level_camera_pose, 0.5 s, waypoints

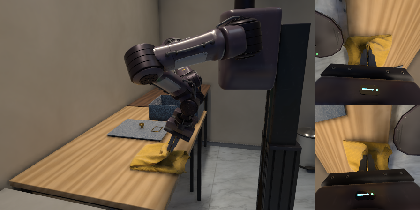R 74 445 1036, -39 92 11, 87 40 -28, 3. L 37 445 905, -38 92 14, -87 -40 28, 3. Base. Camera 1333, -1 27 96, 100 4 0
R519611509461592511587540472003 L509611476462592514413460528003 B500500500

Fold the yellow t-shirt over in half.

R523619507452587514583550474001 L513619475452586517418450527001
